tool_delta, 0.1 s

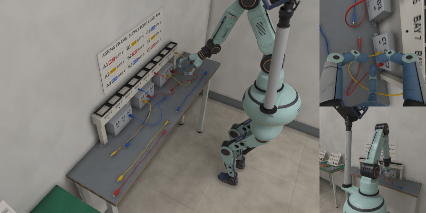R 145 1028 1418, -71 71 0, -32 -32 89, 22, tips 0 -19 132, 16 9 133, -16 10 133. Base. Camera 1178, 0 69 72, 100 0 0

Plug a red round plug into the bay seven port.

R501478541520500477501t500500501i500500499m500500500 B500500500
